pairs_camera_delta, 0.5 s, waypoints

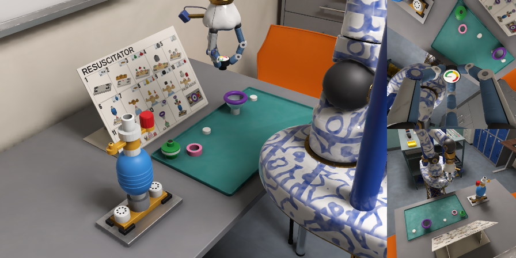R 72 -177 1156, 4 83 55, 53 -49 70, 29, tips 0 -21 146, 18 11 146, -21 12 146. Base. Camera 833, -3 -83 -55

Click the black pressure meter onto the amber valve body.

position x=-144 y=+45 z=-129 rotation rx=-0.3 ry=-0.7 rz=+0.1 grip=-15 thumb thumb_x=+0 thumb_y=+25 thumb_z=-14 index index_x=-33 index_y=-19 index_z=-25 middle middle_x=+34 middle_y=-18 middle_z=-24 | base forward=+0 left=+0 turn_left=+0.0
